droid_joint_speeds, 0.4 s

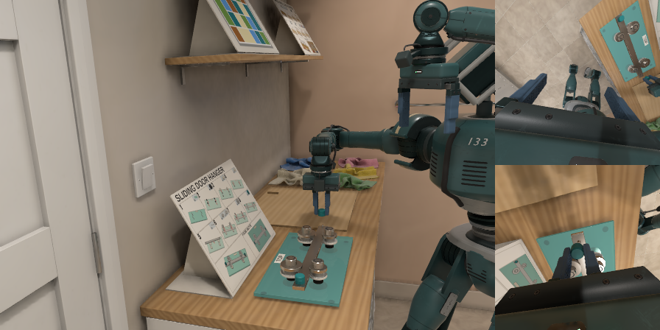R joints 77 73 -73 126 -91 95 4, 357 -293 107, 0 1 -100, -74 67 0, 23. L joints 156 25 -123 83 -35 102 -135, 389 148 434, 0 0 -100, 0 -100 0, 110. Torso joints 380. Base. Camera 1065 803 570, -38 -90 -23, -92 40 -5

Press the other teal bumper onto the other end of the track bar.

[-0.10, -0.03, -0.05, 0.00, -0.11, -0.10, 0.03, 0.87, 0.00, 0.00, 0.00, 0.00, 0.00, 0.00, 0.00, 0.00, 0.000, 0.000, 0.000, 0.000]
